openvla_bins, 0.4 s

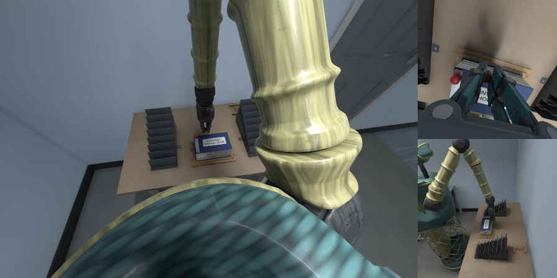R -17 -61 774, 0 58 81, 99 -13 10, 13. Base. Head -30 54. Camera 1477, 0 -59 -81

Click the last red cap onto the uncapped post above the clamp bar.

106 172 75 128 128 128 0 128 128 128 128 128
